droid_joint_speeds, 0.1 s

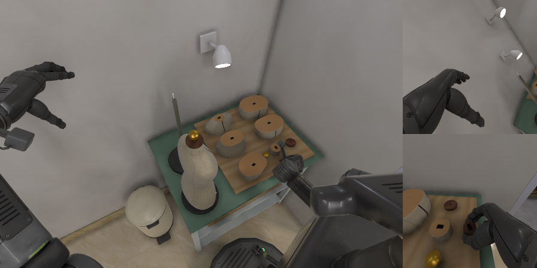R joints -20 11 10 130 -35 -100 123, 248 -451 760, 45 -31 -84, -57 -82 0, 26, tips 15 26 124, 24 66 125, 6 69 125, -10 40 60, -21 40 55. L joints 100 22 -30 50 87 -77 -29, 643 144 1317, 33 -47 -82, -47 67 -57, 96, tips 15 12 123, 21 -106 124, 4 -106 125, -13 -107 122, -28 -104 102. Torso joints 269. Base. Camera 164 170 1640, 44 -41 -80, -72 -70 -3

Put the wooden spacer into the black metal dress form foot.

[0.00, 0.00, 0.00, 0.00, 0.00, 0.00, 0.00, 0.88, 0.000, 0.000, 0.000, 0.000, 0.000, 0.000, 0.000, 0.000, 0.000, 0.000, 0.000, 0.000, 0.000, 0.000, 0.000, 0.00, 0.00, 0.00, 0.00, 0.00, 0.00, 0.00, 0.00, 0.000, 0.000, 0.000, 0.000, 0.000, 0.000, 0.000, 0.000, 0.000, 0.000, 0.000, 0.000, 0.000, 0.000, 0.000, 0.000, 0.000, 0.000, 0.00]
